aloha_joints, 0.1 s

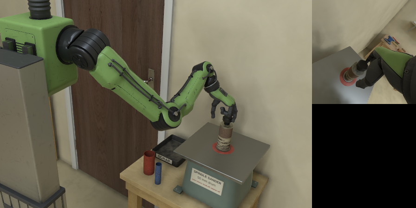R joints 23 37 88 -101 69, 502 -501 386, 0 0 -100, 16 -99 0, 45, tips 15 7 125, 12 90 124, 6 43 74, -10 40 66. Torso joints 893. Base. Camera -686 -792 1057, 79 40 -46, 47 -88 4
[0.399, 0.654, 1.538, -1.767, 1.197, 0.47, 0.015, 0.007, 0.125, 0.012, 0.090, 0.124, 0.006, 0.043, 0.074, -0.010, 0.040, 0.066, 0.893, 0.000, 0.000, 0.000]

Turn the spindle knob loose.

[0.392, 0.629, 1.578, -1.734, 1.126, 0.34, 0.015, 0.007, 0.125, 0.016, 0.088, 0.125, 0.006, 0.044, 0.075, -0.010, 0.040, 0.066, 0.893, 0.000, 0.000, 0.001]
